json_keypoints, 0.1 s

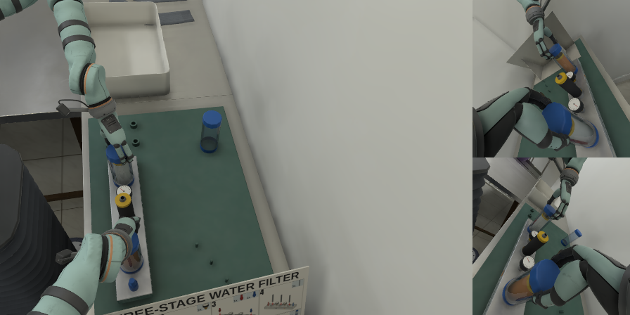R 402 -196 187, 0 -1 -100, 44 90 -1, 51, tips 13 8 105, 18 72 105, 3 71 106. L 400 55 187, -1 2 -100, -51 86 2, 51, tips 13 -8 105, 18 -72 105, 3 -72 105. Base. Camera 462 -525 985, 25 53 -81, 96 -24 14
{"right": {"points": [402.9, -195.4, 307.5, 386.7, -228.0, 187.8, 418.2, -164.4, 187.2], "thumb": [12.5, 7.7, 104.7], "index": [18.2, 71.8, 105.1], "middle": [3.1, 71.0, 105.6]}, "left": {"points": [401.4, 52.6, 306.9, 382.4, 85.3, 187.6, 418.5, 23.9, 186.3], "thumb": [12.6, -8.2, 104.6], "index": [17.9, -71.8, 105.4], "middle": [3.4, -72.3, 105.2]}, "base": [0.0, 0.0, 0.000]}

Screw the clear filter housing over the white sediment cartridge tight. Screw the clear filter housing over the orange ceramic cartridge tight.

{"right": {"points": [402.6, -195.1, 307.0, 380.5, -214.0, 187.3, 423.0, -177.3, 186.8], "thumb": [13.1, 20.6, 103.6], "index": [17.8, 62.6, 104.5], "middle": [3.6, 66.1, 104.7]}, "left": {"points": [402.6, 52.8, 306.6, 397.6, 81.9, 186.9, 406.1, 26.2, 186.3], "thumb": [13.3, -21.0, 103.4], "index": [17.5, -62.1, 105.3], "middle": [3.7, -66.2, 104.7]}, "base": [-0.1, 0.0, 0.000]}
